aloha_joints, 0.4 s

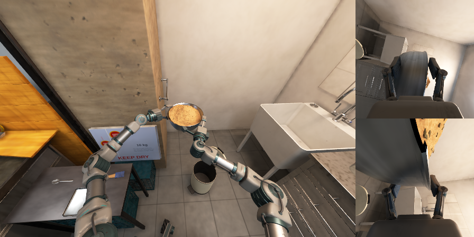R joints 85 8 -79 90 -1 -75 1, 686 79 1067, 99 11 -11, 13 -19 97, 67. L joints 68 54 -49 81 114 -27 60, 727 304 1067, 80 -59 -10, 20 11 97, 67. Torso joints 283. Base. Camera 131 35 1592, 69 25 -68, 35 -94 0
[1.180, 0.949, -0.847, 1.413, 1.992, -0.471, 1.046, 0.70, 1.487, 0.146, -1.384, 1.573, -0.024, -1.309, 0.012, 0.70, 0.283, 0.000, 0.000, 0.000]

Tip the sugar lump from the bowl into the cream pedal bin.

[1.183, 0.924, -0.847, 1.432, 2.008, -0.457, 1.074, 0.60, 1.478, 0.137, -1.370, 1.577, -0.050, -1.269, 0.054, 0.60, 0.283, 0.007, -0.005, 0.005]
